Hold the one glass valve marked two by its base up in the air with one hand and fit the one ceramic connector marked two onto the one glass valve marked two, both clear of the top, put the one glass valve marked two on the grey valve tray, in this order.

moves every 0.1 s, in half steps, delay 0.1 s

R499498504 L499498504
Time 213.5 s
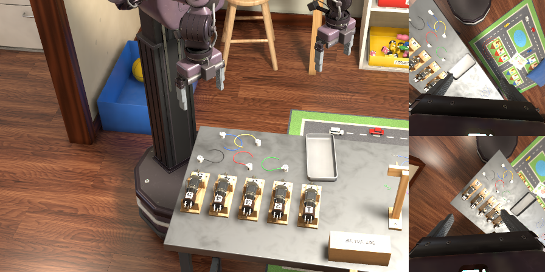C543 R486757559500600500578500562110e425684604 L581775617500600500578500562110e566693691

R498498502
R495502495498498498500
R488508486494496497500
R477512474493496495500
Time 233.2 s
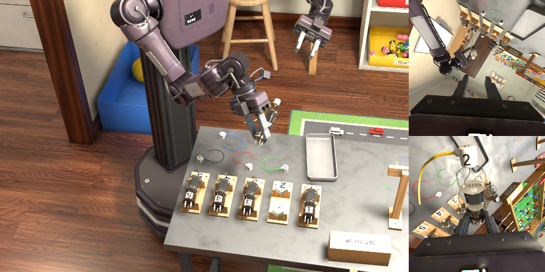C543 R526800565531587461567451444033e469810637 L562780636465513407587542473038e579753775

hold
hold
R508504503500498502500
R521512507497494506500e486502482
R539524510496488512500e485500476
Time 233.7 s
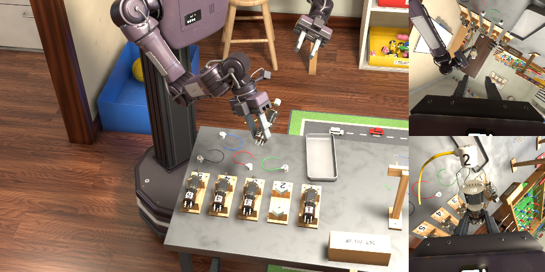C543 R527800565531587461568452445033e469810636 L562780636465513407587542473038e578753775

R557534514496482516500
R574540519495478518500
R584546520493474519500
R586548521493474521500
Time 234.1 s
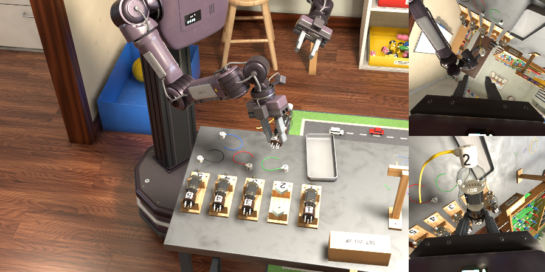C543 R540808568525589462579459455033e467808631 L563780636465513407587542473038e578753775

R586548523493474523500
R586548523493474521500
R582550522495474520500
R568554518495478518500
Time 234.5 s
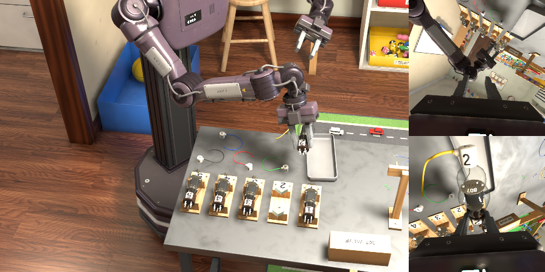C543 R560819573516590460593472474033e473799623 L563780636465513407587542473038e578753775

R553556514496484512500
R531556509497488506500
R515556506
R505550505500496500500e512484502
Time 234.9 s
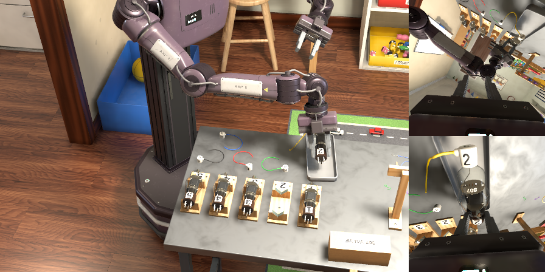C543 R572832575511591459598482487033e480789622 L563780636465513407587542473038e578753775

R499538504e510486501
R498524502e508494503
R497514504
R498504502
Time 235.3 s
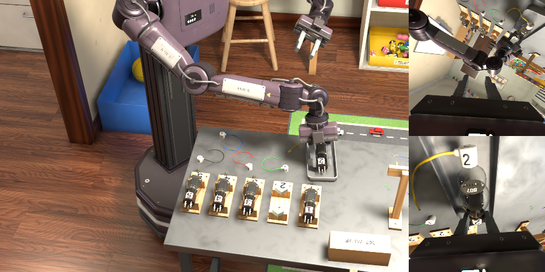C543 R573842575511591459598483489033e481788622 L563780636465513407587542473038e578753775

R496502501
R496500501
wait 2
R496500501502500500515
hold
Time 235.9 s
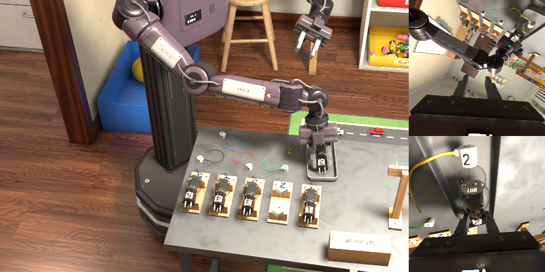C543 R573843576512590459598482489033e481788622 L563780636465513407587542473038e578753775

R496500501500500500500
hold
hold
hold
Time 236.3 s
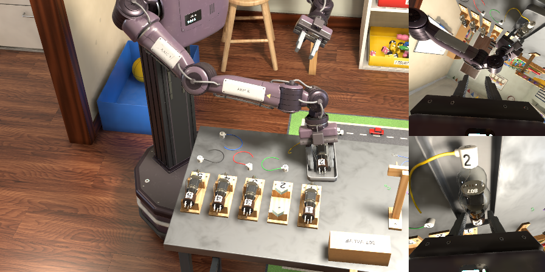C543 R573843576511590459598483489048e481788622 L563780636465513407587542473038e578753775

R496492501
R495484503
R495468507
R494446513
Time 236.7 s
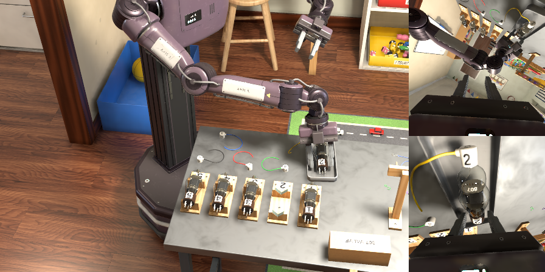C543 R573842576511591459598483489048e480788622 L563780636465513407587542473038e578753775

R491426517
R493410521
R493414521
R494430515
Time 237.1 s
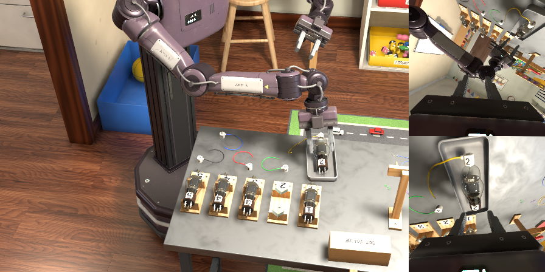C543 R572826579512590459598482489048e480790623 L562780636465513407587542473038e578753775

R495456509
R495480503
R496494501
hold
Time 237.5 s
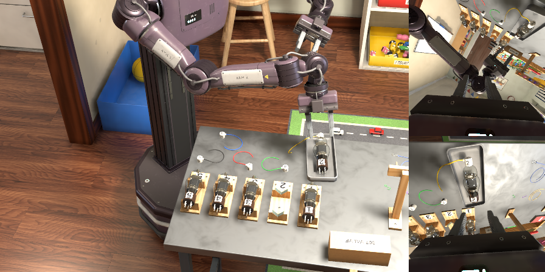C543 R571816581511591459598483489048e482789624 L563780636465513407587542473038e578753775

hold
hold
hold
hold
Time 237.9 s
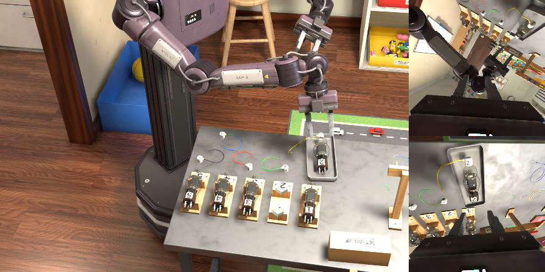C543 R571816581511591459598483489048e482789624 L563780636465513407587542473038e578753775

hold
hold
hold
